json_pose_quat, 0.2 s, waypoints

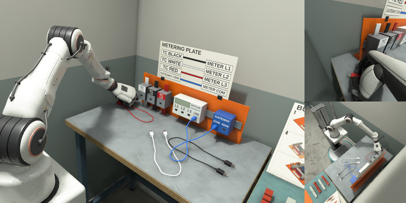R 806 337 -2, 40 34 -85, 65 -76 -1, 3, tips 25 48 154, 26 82 156, 9 63 92, -14 60 82, -31 58 75. Base. Camera -101 -543 596, 72 55 -42, 63 -77 8
{"arm": {"position": [0.806, 0.337, -0.002], "rotation": [0.096, -0.904, -0.331, -0.254], "gripper": 0.003, "thumb": [0.025, 0.048, 0.154], "index": [0.026, 0.082, 0.156], "middle": [0.009, 0.063, 0.092], "ring": [-0.014, 0.060, 0.082], "little": [-0.031, 0.058, 0.075]}, "base": [0.000, 0.000, 0.000]}

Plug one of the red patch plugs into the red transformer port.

{"arm": {"position": [0.795, 0.335, 0.004], "rotation": [0.099, -0.903, -0.332, -0.256], "gripper": 0.001, "thumb": [0.025, 0.053, 0.153], "index": [0.027, 0.077, 0.154], "middle": [0.009, 0.064, 0.090], "ring": [-0.014, 0.060, 0.081], "little": [-0.031, 0.059, 0.073]}}
